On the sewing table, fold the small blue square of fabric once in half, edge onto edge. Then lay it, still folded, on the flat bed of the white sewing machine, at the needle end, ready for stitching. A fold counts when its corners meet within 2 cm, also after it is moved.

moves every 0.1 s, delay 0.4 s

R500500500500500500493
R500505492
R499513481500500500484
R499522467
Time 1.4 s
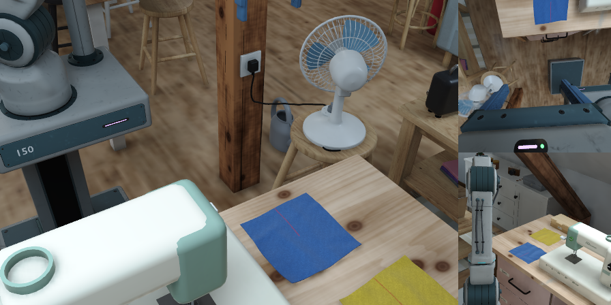C539 R520592472500600500414500449110e433519482

R499528458500500500489
R500531453500499500500
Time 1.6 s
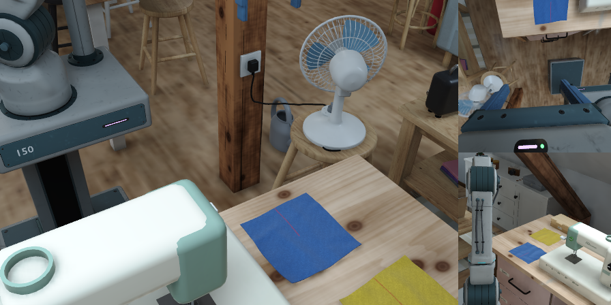C539 R520593470500600500414500449092e433519482

R499532452500499500488
R499532451
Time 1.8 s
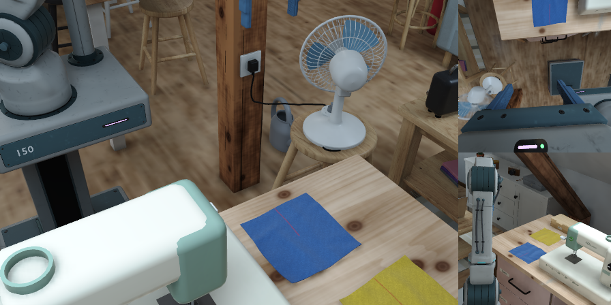C539 R519598462500600500414500449081e435520480

R499531451500500499489
R499531452
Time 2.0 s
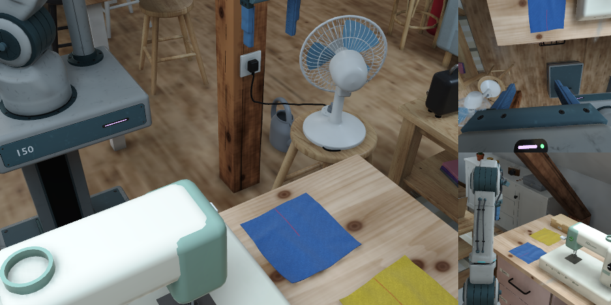C539 R519603455500600500414500449081e437521477

R499531452500499500489
R499532452
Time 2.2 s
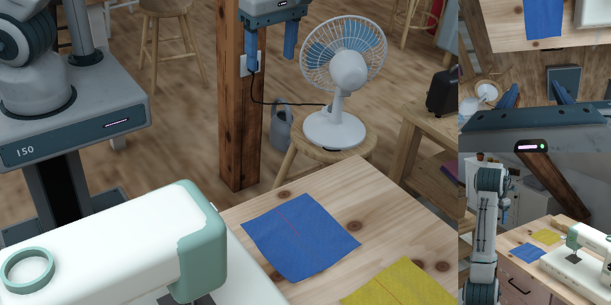C539 R519611443500600500415500448058e440524473

R499533452499500500489
R499532452499500499500
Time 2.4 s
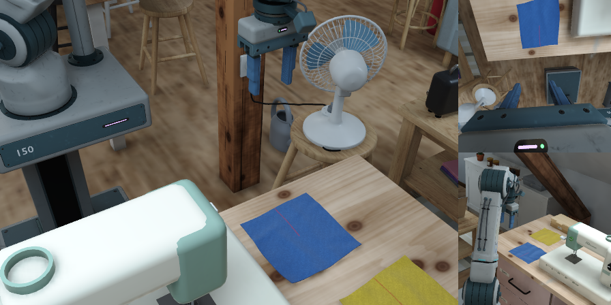C539 R519618433500600500415500448047e443526468

R499531452500499499491
R499533453
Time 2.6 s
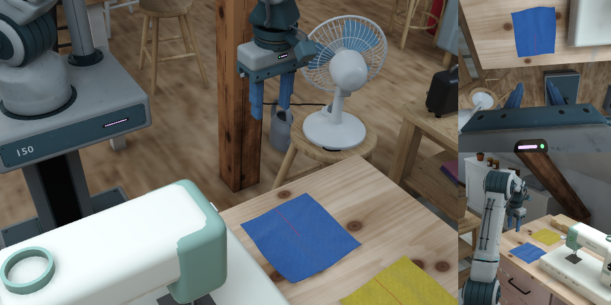C539 R518624423499600501415500447036e447530463

R499536456
R500539465
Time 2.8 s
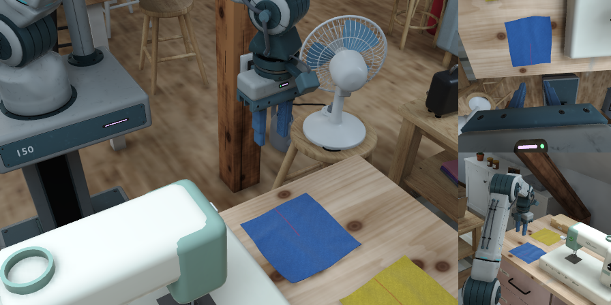C539 R518629416500600500415500447036e450534457

R500543475
R500541485
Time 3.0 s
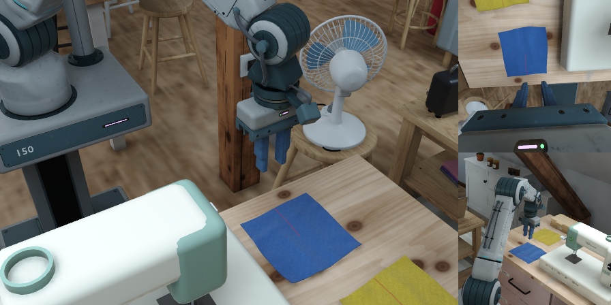C539 R518636406500600501415500447027e453539451

R500536491
R500524495
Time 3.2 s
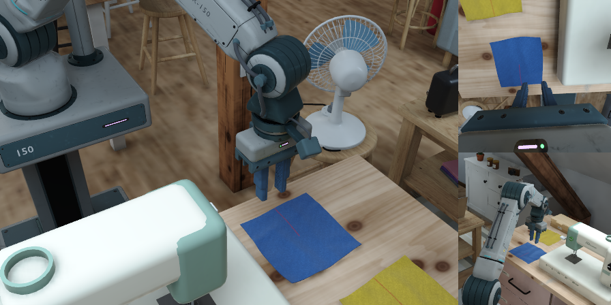C539 R518646397500600501415500447027e455545445

hold
hold
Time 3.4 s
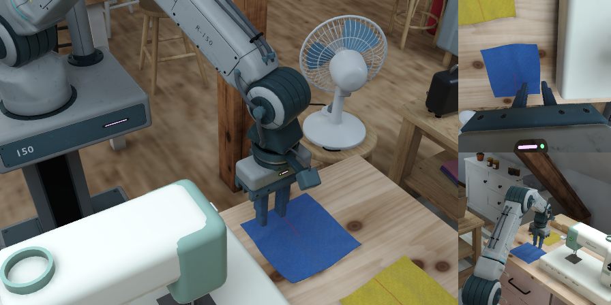C539 R518653394500600501415500447027e458550442

hold
R499501500
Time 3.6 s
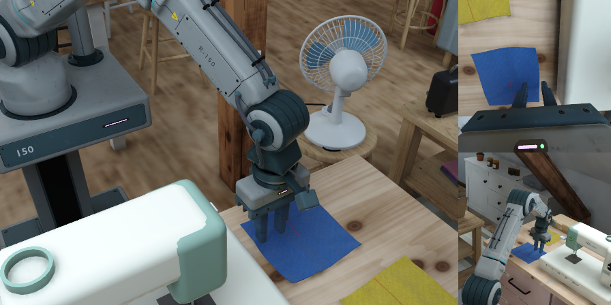C539 R518659393500600501415500447027e459553440

R498508501
R496515502
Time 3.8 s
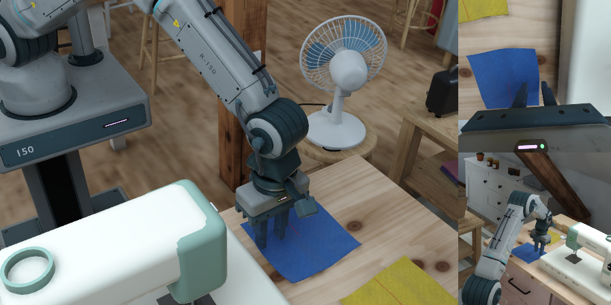C539 R518659393500600500415501447027e460554440

R497519502
R498518501
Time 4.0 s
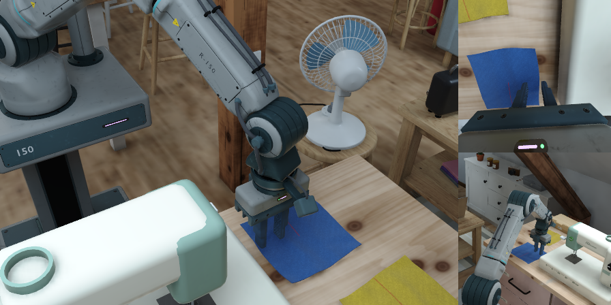C539 R517659393500600500415501447027e459553440

R500513500
R500508500
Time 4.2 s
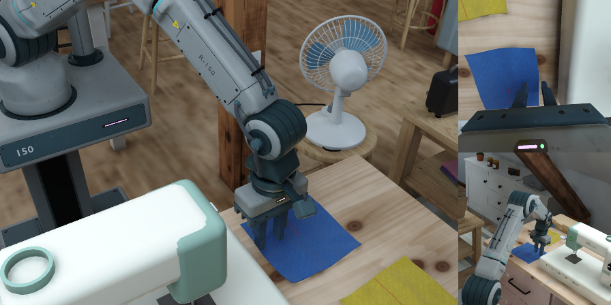C539 R517662393500600500415501447027e460554440

R500504500
hold
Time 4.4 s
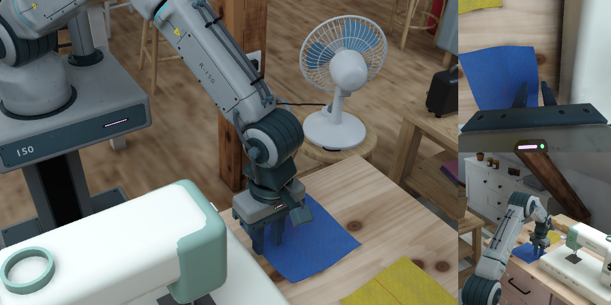C539 R516666394500600500415500447027e461556439

hold
R499503500500500501494
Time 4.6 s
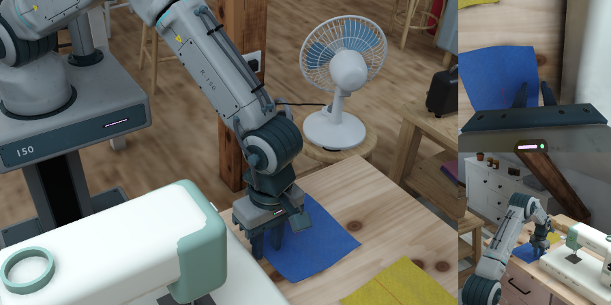C539 R517668394501600500415501447027e461557439

hold
hold
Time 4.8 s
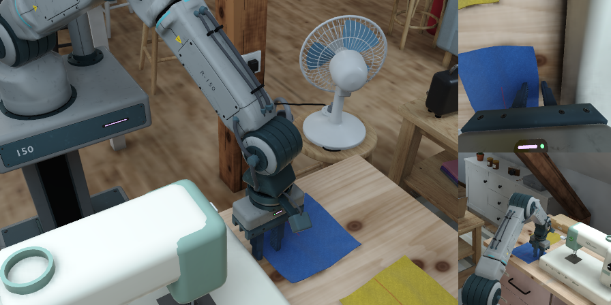C539 R517668394501600500415501447027e461557439

R499503500500500500494
hold
R499503500500500501495
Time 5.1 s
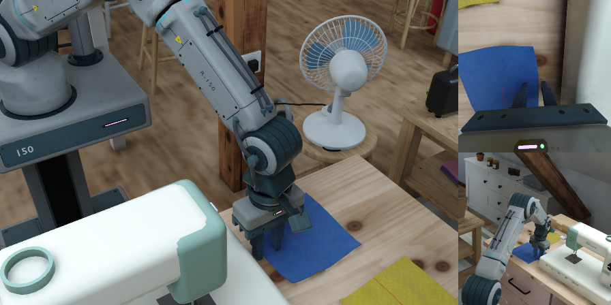C539 R517668394501600500415501447021e461557439

hold
R499503500500500501497
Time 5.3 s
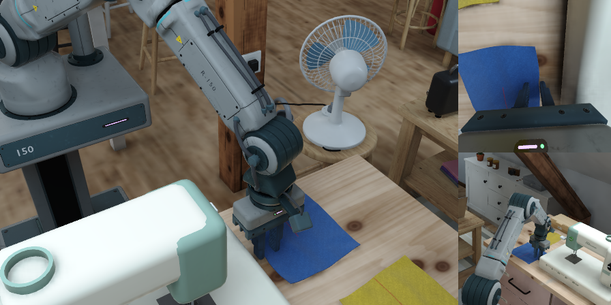C539 R517668394501600500415501447016e461557439

hold
R499503500500500500497
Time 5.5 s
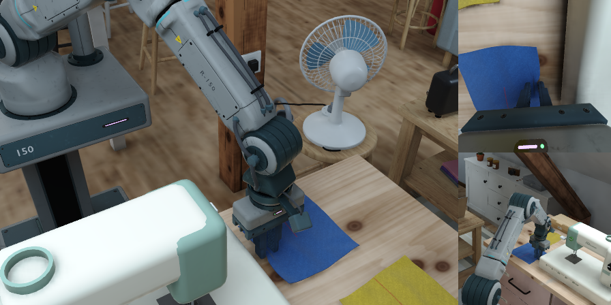C539 R517668394501600500415501447011e461557439

hold
hold
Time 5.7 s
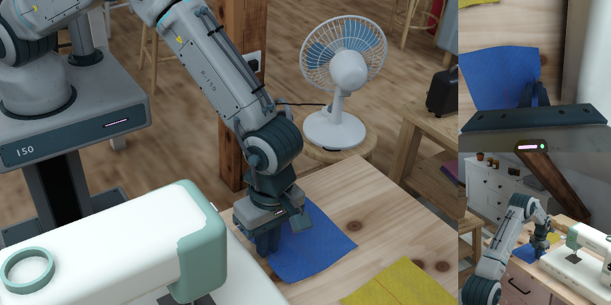C539 R517668394500600500415501447006e461557439

R501498501
R503489503
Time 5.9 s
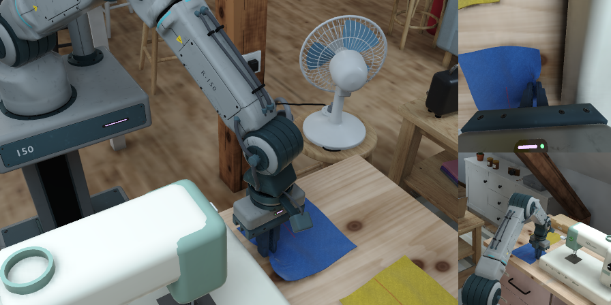C539 R517668394501600500415501447003e461557439

R509481506
R514476509
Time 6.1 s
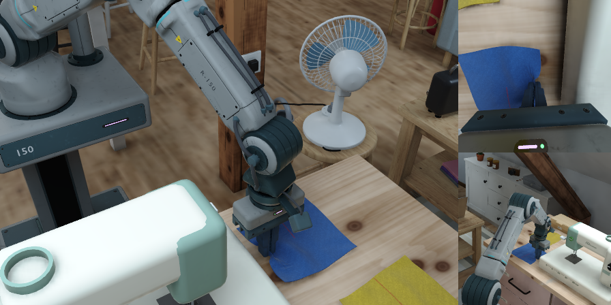C539 R517668394501600500415501447003e461557439

R520478513
R524483516
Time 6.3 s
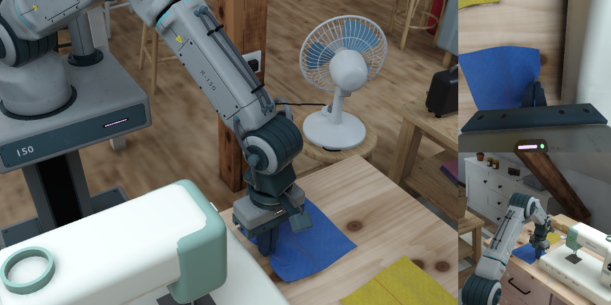C539 R517666394500600500415501447003e461556439

R526490518
R528497518
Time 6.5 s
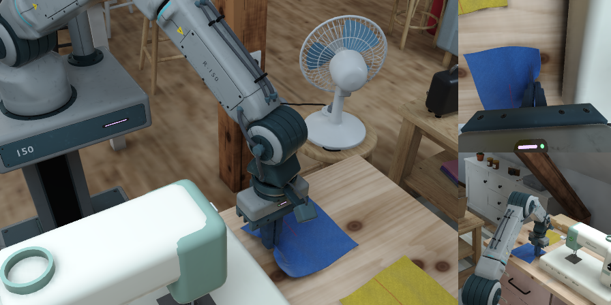C539 R521660396500600500415501447003e461555441

R528504518
R525510516
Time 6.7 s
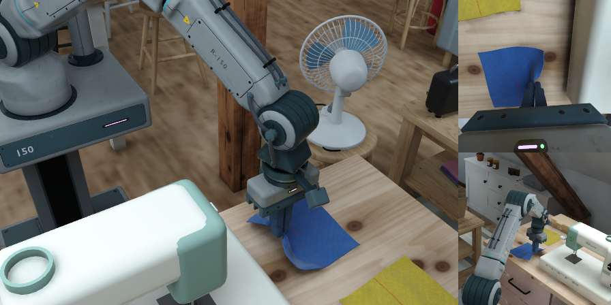C539 R526657400500600500415500447003e463555444

R521514514
R516515510
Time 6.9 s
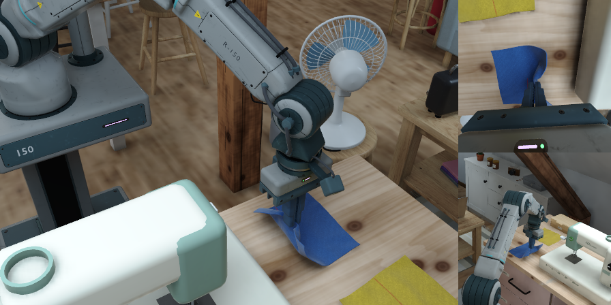C539 R532657403500600500415500447003e465557446

R511512507
R505506503
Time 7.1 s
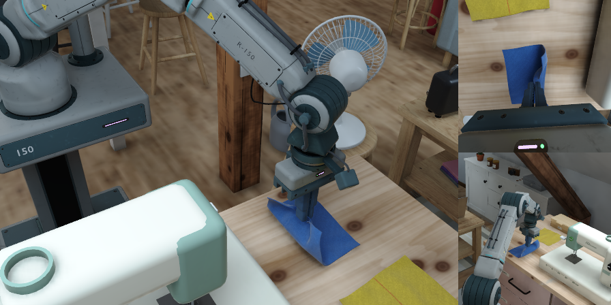C539 R537659407500600500415500447003e468560447

hold
hold
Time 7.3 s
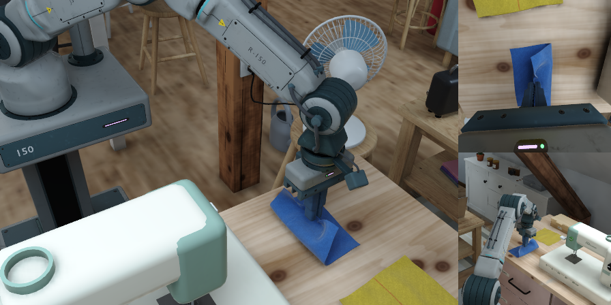C539 R540661408500600500415500447003e471564448

hold
R505503504500502500500
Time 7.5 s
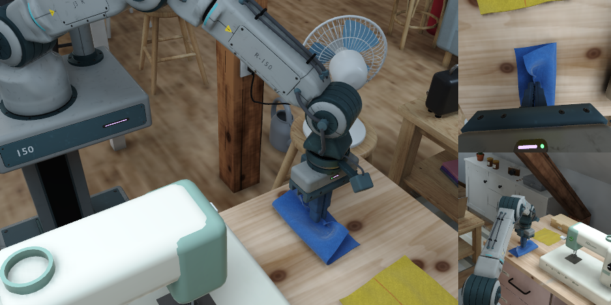C539 R541663409500600500415500447003e472565448

R511505508500505500500
R513506511500506501500
R512505509500506500500
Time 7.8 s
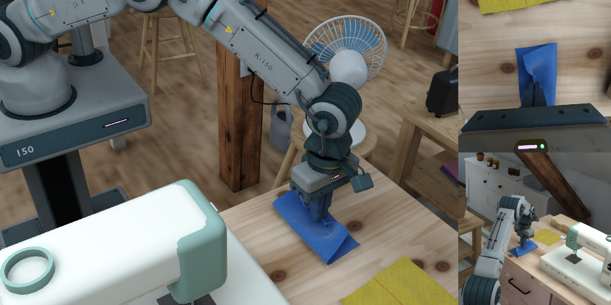C539 R541663409500600500415501447003e472565448

R508505505
R505505503500501500523
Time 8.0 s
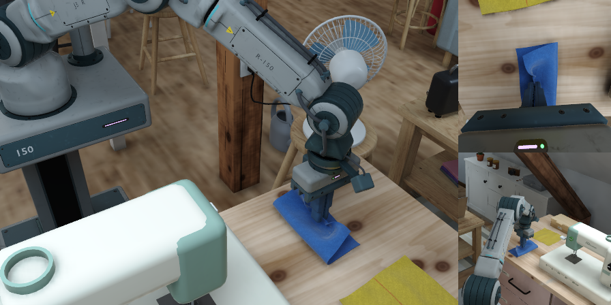C539 R544664411500600500413500450003e473567449

R506503504
R509500505
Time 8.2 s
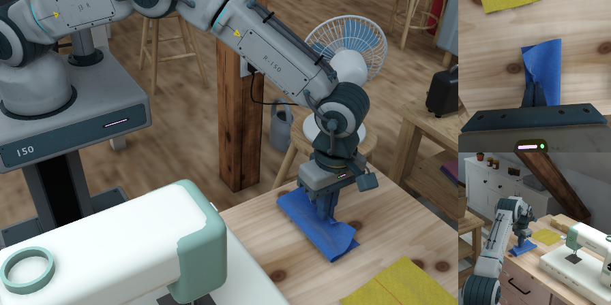C539 R546665413500600500412500453003e475569450

R508491504
R502482501
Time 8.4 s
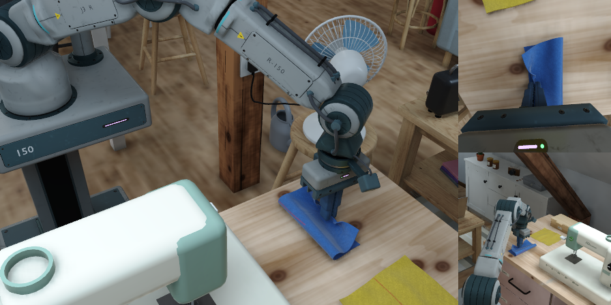C539 R547666414500600500411500454026e476571450

R493477496
R485477491500499500506
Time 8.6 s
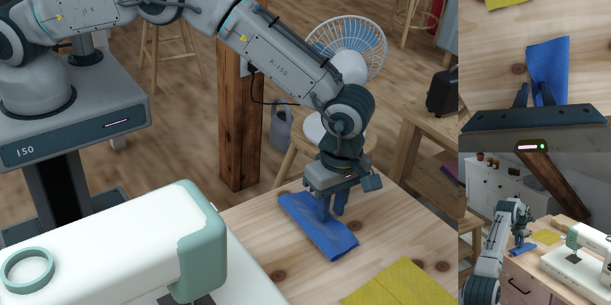C539 R549666415500600500411500454026e477572451

R476481487
R472485485500498500500
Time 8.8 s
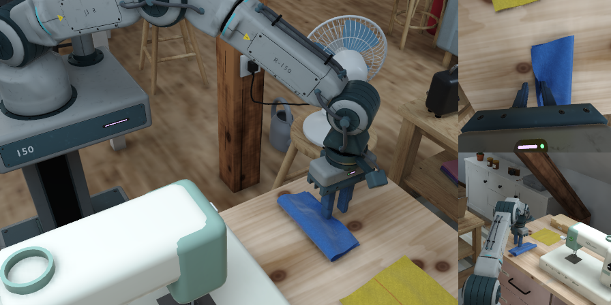C539 R549662415500600500411500454026e476571451

R474489485
R479492488500499500500
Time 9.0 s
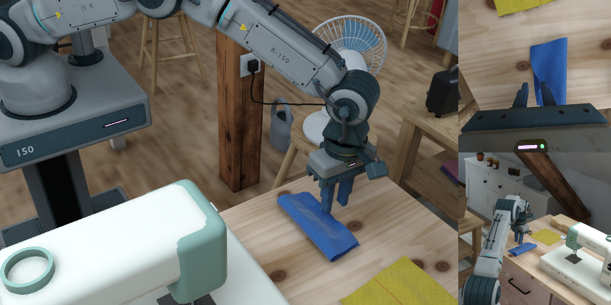C539 R547659413500600500411500453032e474567451

R488496494
R495498498500500500503
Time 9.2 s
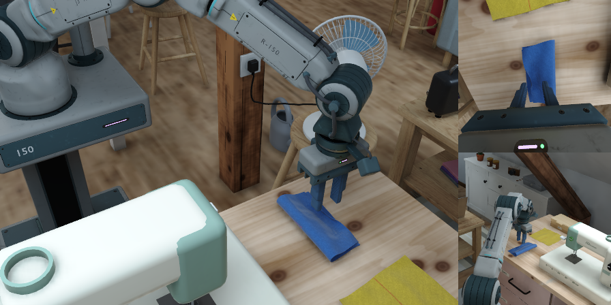C539 R539655409500600500412500452032e470561450

hold
hold
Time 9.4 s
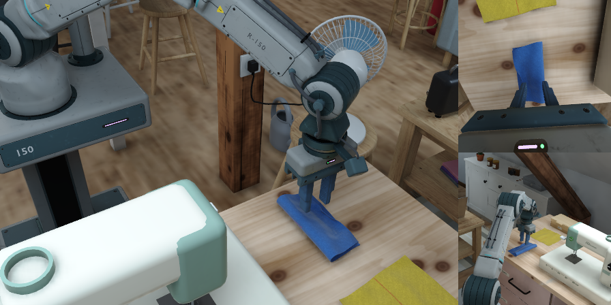C539 R536654408500600500412500452032e468558449

hold
hold
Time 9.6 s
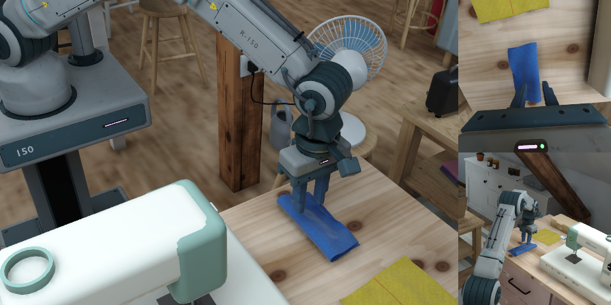C539 R535653407500600500412500452032e467557449

R501509500500499500500
R501518499
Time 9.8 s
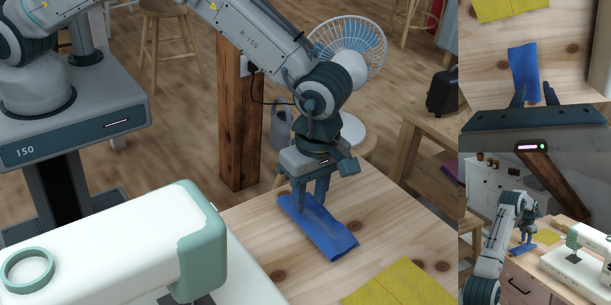C539 R535653407500600500412500452035e467557449

R500525499500499500500
R500524499500499500500
R500522500
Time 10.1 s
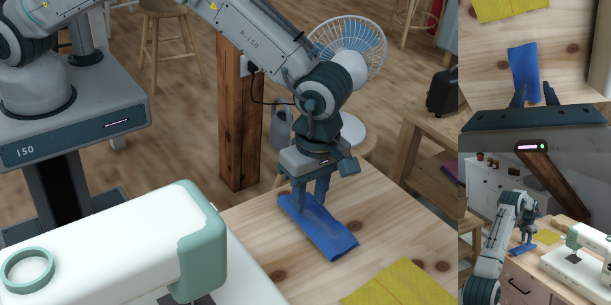C539 R535654407500600500413500451035e467557448

R501518500
R500513500
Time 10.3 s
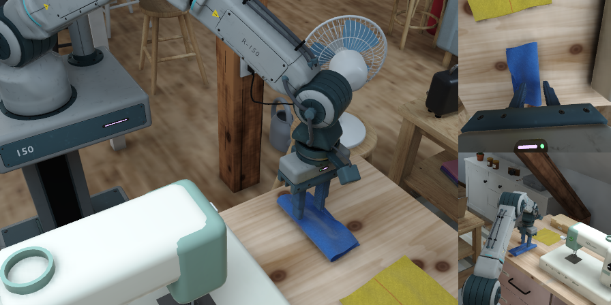C539 R536659407500600500413500451035e468560448

R500508500500500500494
R501504501
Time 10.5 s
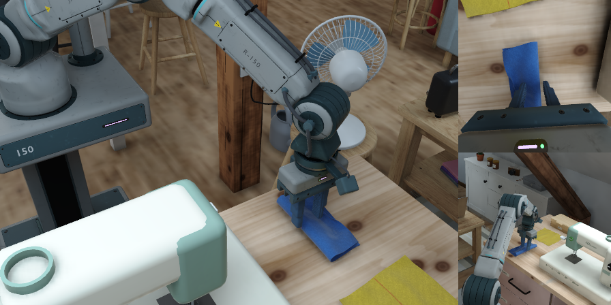C539 R536665407500600500413500450035e470562447

R503502502
R505502503500500500494
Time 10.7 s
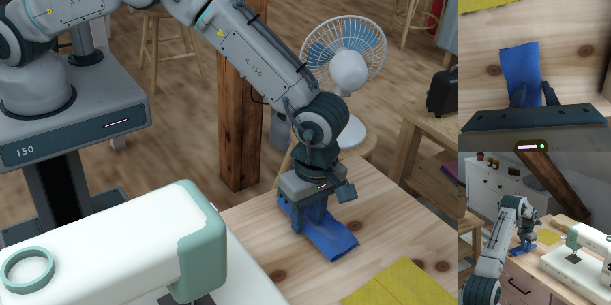C539 R536667407500600500413500450035e470564447

R506502504
R506502505500500500494
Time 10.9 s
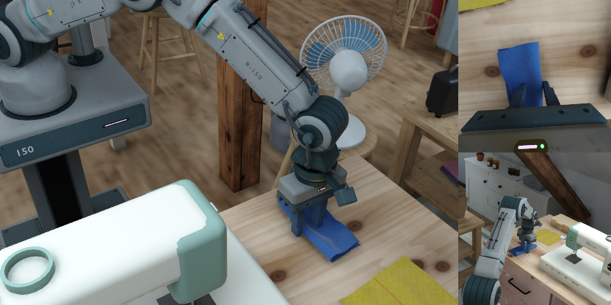C539 R536667407500600500413500450028e471564446

R506502504
R504502503500500500494
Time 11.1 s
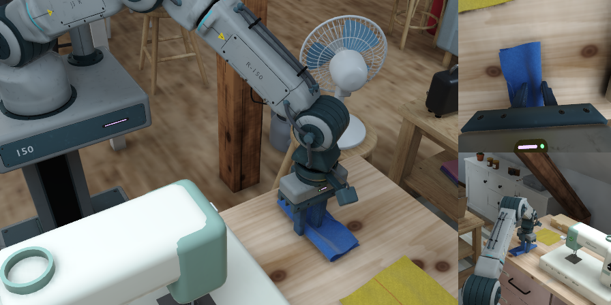C539 R537667407500600500413500450023e471565447

hold
R500502500500500500497
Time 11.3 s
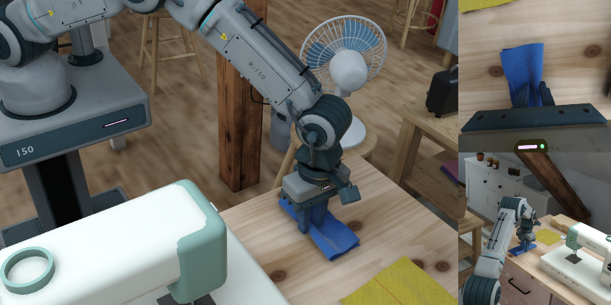C539 R538667408500600500413501450017e472566447

hold
R499503500500500501497
